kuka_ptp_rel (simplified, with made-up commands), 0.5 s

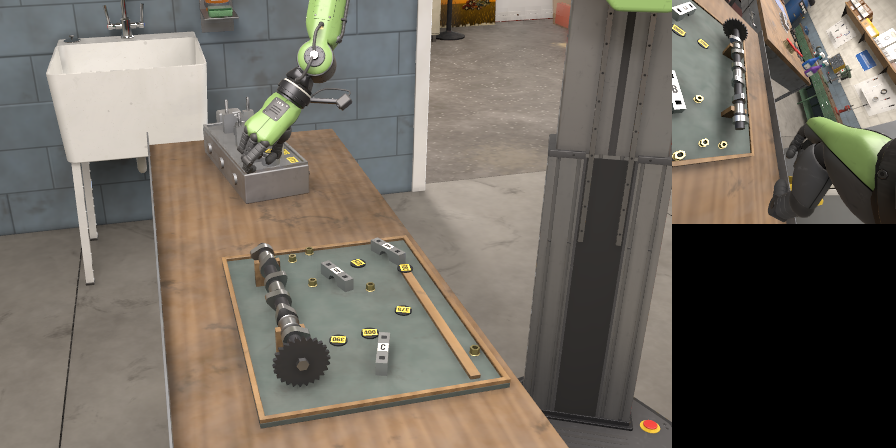R joints -61 98 86 -25 100, 347 -651 1029, -12 -39 -91, 95 -30 0, 21, tips 17 22 107, 17 72 108, 6 44 74, -10 40 66. Torso joints 916. Base. Camera 1629 -162 1562, -87 -23 -43, -25 97 -1

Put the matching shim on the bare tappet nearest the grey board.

PTP_REL {A1 0.07, A2 -0.15, A3 -0.12, A4 0.16, A5 -0.13}
GRIP(21.0)
SET_base({forward 21.7, left 2.8, turn_left 15.26})
